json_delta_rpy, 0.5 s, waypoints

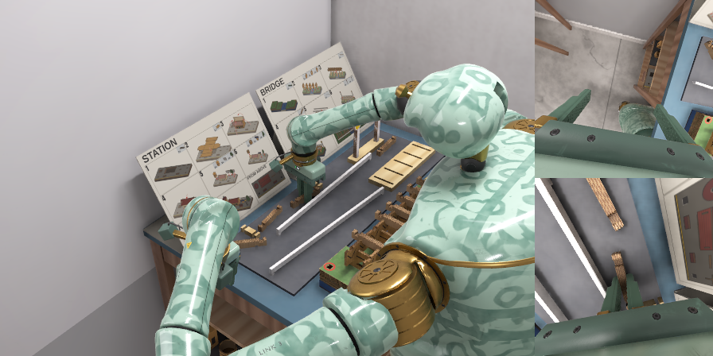R 616 -232 21, 0 0 -100, 99 -15 0, 11. L 426 300 204, 20 0 -98, -1 -100 0, 110. Base. Camera -203 788 1037, 55 -59 -59, -75 -66 -5

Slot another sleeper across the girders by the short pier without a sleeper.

{"right": {"position": {"x": -4.3, "y": -2.7, "z": 21.4}, "rotation": {"roll": 0.0, "pitch": 0.1, "yaw": -2.1}, "grip": 0.07}, "left": {"position": {"x": -5.4, "y": -20.1, "z": 5.4}, "rotation": {"roll": 0.0, "pitch": 0.1, "yaw": -3.3}, "grip": 0.65}, "base": {"forward": 0.0, "left": -0.1, "turn_left": 0.0}}
